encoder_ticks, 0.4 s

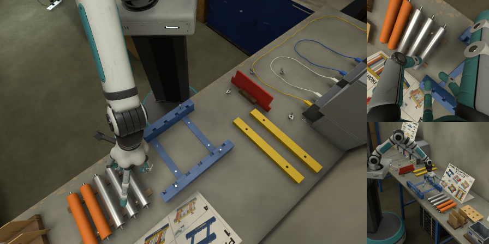R joints -10 41 100 -33 31 -75, 661 36 163, 24 -24 -94, -34 89 -31, 53, tips 0 -34 146, 113 -37 129, 20 28 146, -20 28 146, -113 -37 129. Torso joints 786. Camera 759 256 721, -43 -10 -90, -9 99 -7
1934,2520,3183,1677,2401,1192,53,0,-34,146,113,-37,129,20,28,146,-20,28,146,-113,-37,129,786

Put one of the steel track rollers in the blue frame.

1950,2576,3134,1668,2398,1002,53,0,-34,146,113,-37,129,20,28,146,-20,28,146,-113,-37,129,786
